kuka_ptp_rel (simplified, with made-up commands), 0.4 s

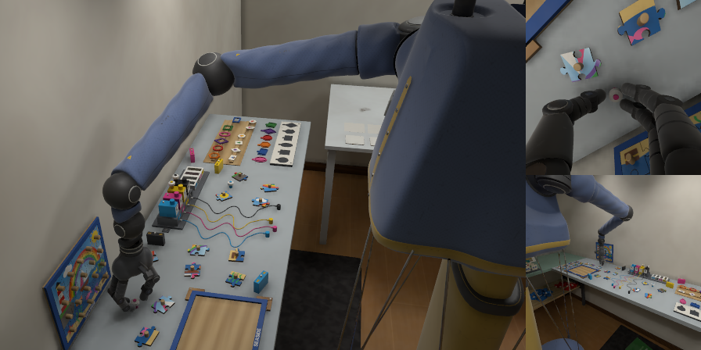R joints 79 6 -111 77 -64 -9 110, 764 128 832, 6 1 -100, 62 78 5, 24, tips 0 -24 177, 15 22 178, -15 22 178. Torso joints 876. Base. Camera 265 1012 1842, 14 -84 -53, -99 -17 1

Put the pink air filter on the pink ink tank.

PTP_REL {A1 -0.07, A2 -0.09, A3 0.01, A4 -0.14, A5 0.01, A6 -0.01, A7 -0.05}
GRIP(13.4)
SET_thumb({thumb_x 0.0, thumb_y 6.3, thumb_z -0.6})
SET_index({index_x 0.0, index_y -3.6, index_z 0.0})
SET_middle({middle_x 0.0, middle_y -4.6, middle_z 0.1})
